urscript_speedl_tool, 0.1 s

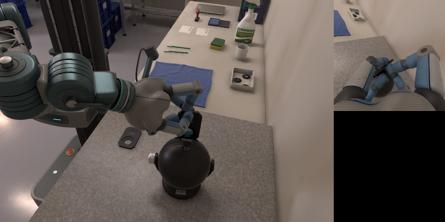R 60 365 398, 78 54 31, 23 21 -95, 0, tips 0 -14 160, 21 0 124, 0 1 148, -21 0 124. Camera 594, 2 66 75, 100 -3 0

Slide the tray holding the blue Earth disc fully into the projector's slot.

speedl(in_tool([-0.011, 0.004, 0.003, 0.00, 0.00, 0.00]), a=5)
rq_move(255)
set_thumb([0.000, 0.000, 0.000])
set_index([0.000, 0.000, 0.000])
set_middle([0.000, 0.000, 0.000])
set_ring([0.000, 0.000, 0.000])
